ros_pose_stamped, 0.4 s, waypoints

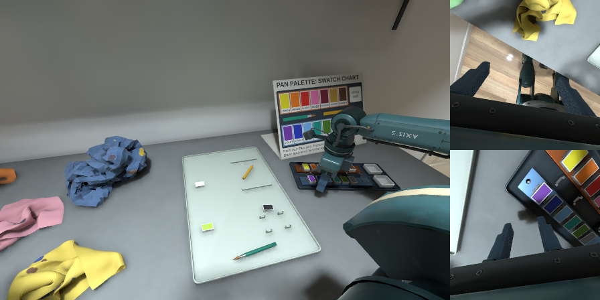R 317 -512 52, 0 -1 -100, 38 -93 0, 41. L 284 210 283, 0 0 -100, 0 -100 0, 110. Base. Head -30 36. Camera 105 -44 479, 70 -40 -59, -50 -87 0
right_pose: {position: {x: 0.3166, y: -0.5120, z: 0.0521}, orientation: {x: 0.981, y: 0.193, z: -0.003, w: 0.002}}
right_gripper: {position: 0.0408}
left_pose: {position: {x: 0.2835, y: 0.2100, z: 0.2832}, orientation: {x: -1.000, y: -0.001, z: 0.000, w: 0.000}}
left_gripper: {position: 0.1100}
base: {forward: 0.0000, left: 0.0000, turn_left: 0.000}
head: {pan: -0.523, tilt: 0.629}

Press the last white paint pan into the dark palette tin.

right_pose: {position: {x: 0.3392, y: -0.3981, z: 0.0516}, orientation: {x: 0.995, y: -0.098, z: -0.004, w: 0.003}}
